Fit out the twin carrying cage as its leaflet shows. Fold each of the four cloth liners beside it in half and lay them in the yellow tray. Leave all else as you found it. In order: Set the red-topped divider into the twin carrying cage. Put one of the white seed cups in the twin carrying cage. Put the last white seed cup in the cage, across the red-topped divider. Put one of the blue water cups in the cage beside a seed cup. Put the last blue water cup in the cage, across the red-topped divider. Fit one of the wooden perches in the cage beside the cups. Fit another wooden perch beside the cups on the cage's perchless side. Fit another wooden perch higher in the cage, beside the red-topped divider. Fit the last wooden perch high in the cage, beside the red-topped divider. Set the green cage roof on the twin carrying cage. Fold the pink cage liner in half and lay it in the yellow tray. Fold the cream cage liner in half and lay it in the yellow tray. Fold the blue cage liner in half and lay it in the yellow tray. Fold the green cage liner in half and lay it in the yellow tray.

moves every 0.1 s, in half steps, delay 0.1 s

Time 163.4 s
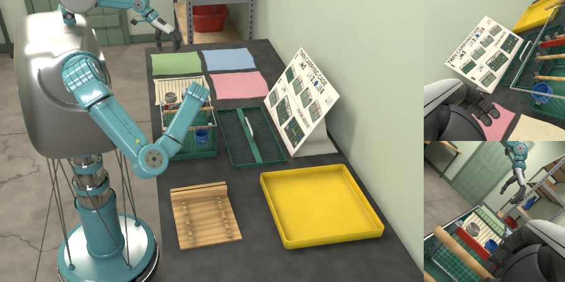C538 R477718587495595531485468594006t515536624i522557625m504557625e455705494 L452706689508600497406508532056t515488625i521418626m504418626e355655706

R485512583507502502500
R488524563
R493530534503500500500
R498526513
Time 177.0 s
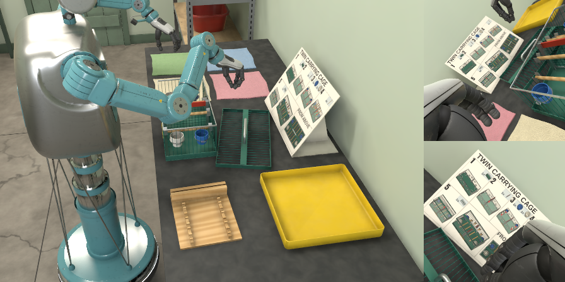C538 R517707608507600501599493515000t516542624i521552626m504550625e468692541 L452706688508600497406508532056t515488625i521418626m504418626e355655706

R482500504t502523490i498485493m501493496
Rt501513495i497491496m500497498
Rt500503499i498497499m499500500
R501502499t501500499i502498499m499502501
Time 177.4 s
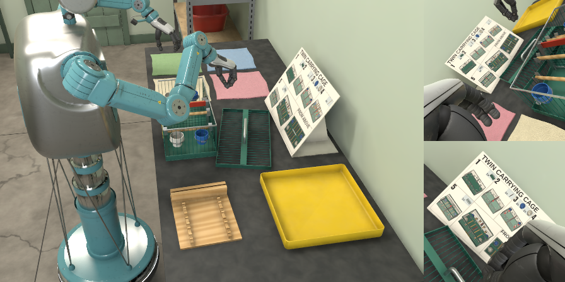C538 R514707608507600501599493515000t514546623i520553626m504549624e467693541 L452706688508600497406508532056t515488625i521418626m504418626e355655706

R506506497500502500500t501492500i502505500m499509501
R514518495500506500500t500482501i501514501m500515502
R526532492500510500500t500478501i501514500m500515501
R537544490500512500500i500513500m501514500
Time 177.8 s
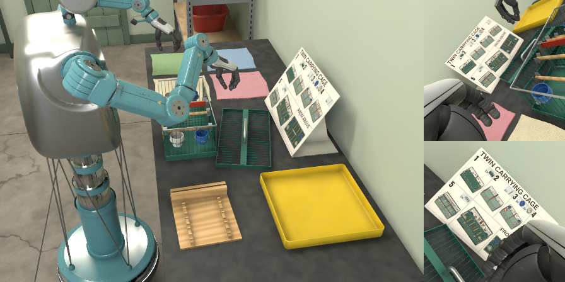C538 R516709607506600501599494513011t515534624i522562626m503560626e467693541 L452706688508600497406508532056t515488625i521418626m504418626e355655706

R549556484500516500500t500492500i499507500
R554564482501520501500
R554570482501520501500
R549570484500518500500
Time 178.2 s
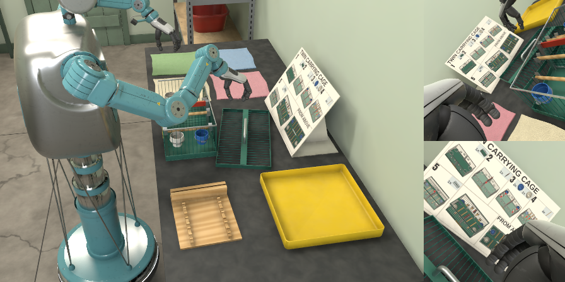C538 R527721604505600500600495500033t515522624i521571626m504570625e466694541 L452706689508600497406508532056t515488625i521418626m504418626e355655706

R537570487500514500500t500501500i500499499
R526568492500510500500
R514564495
R506552497
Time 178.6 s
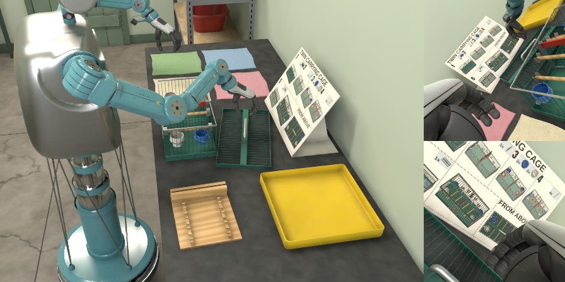C538 R534736602505600499599495491032t515523624i521570625m504571625e465695544 L452706689508600497406508532056t515488625i521418626m504418626e355655706

R501536499
R500520500
hold
R500502500
